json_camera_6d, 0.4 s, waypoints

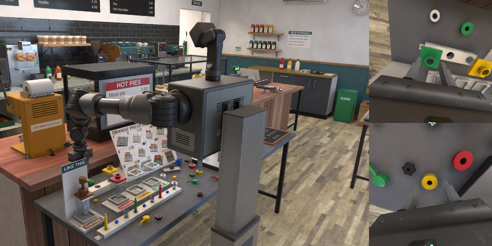R 93 271 1908, -3 96 29, -6 -29 96, 58. L -515 247 1549, -3 95 30, 61 -22 76, 45. Base. Camera 856, 3 -96 -29
{"right": {"position": [0.093, 0.271, 1.908], "rotation": [-0.998, -0.016, -0.065, -0.058, -0.290, 0.955], "gripper": 0.058}, "left": {"position": [-0.515, 0.247, 1.549], "rotation": [-0.792, -0.205, 0.575, 0.609, -0.216, 0.763], "gripper": 0.045}, "base": [0.000, 0.000, 0.000]}

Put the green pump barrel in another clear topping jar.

{"right": {"position": [0.093, 0.271, 1.908], "rotation": [-0.998, -0.016, -0.065, -0.058, -0.290, 0.955], "gripper": 0.058}, "left": {"position": [-0.514, 0.260, 1.552], "rotation": [-0.792, -0.204, 0.575, 0.610, -0.216, 0.763], "gripper": 0.045}, "base": [0.000, 0.000, 0.000]}
